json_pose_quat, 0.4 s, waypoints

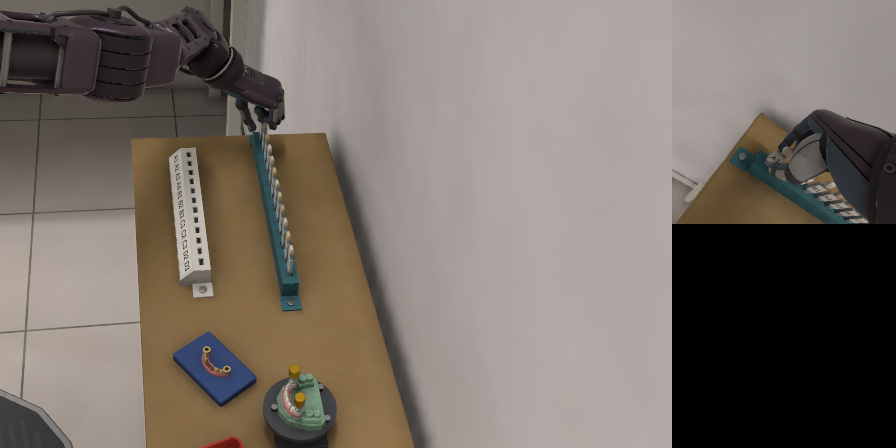R 614 69 59, 10 -3 -99, 96 -24 10, 10, tips 13 24 105, 13 55 105, 5 37 63, -8 34 55, -17 33 50. Base. Camera 215 -922 908, 35 62 -70, 92 -38 12
{"arm": {"position": [0.614, 0.069, 0.059], "rotation": [0.040, 0.788, 0.614, 0.031], "gripper": 0.010, "thumb": [0.013, 0.024, 0.105], "index": [0.013, 0.055, 0.105], "middle": [0.005, 0.037, 0.063], "ring": [-0.008, 0.034, 0.055], "little": [-0.017, 0.033, 0.050]}, "base": [0.000, 0.000, 0.000]}

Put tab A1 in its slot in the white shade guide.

{"arm": {"position": [0.614, 0.068, 0.059], "rotation": [0.040, 0.788, 0.613, 0.032], "gripper": 0.002, "thumb": [0.013, 0.030, 0.105], "index": [0.014, 0.049, 0.105], "middle": [0.006, 0.037, 0.062], "ring": [-0.009, 0.034, 0.056], "little": [-0.018, 0.033, 0.051]}}
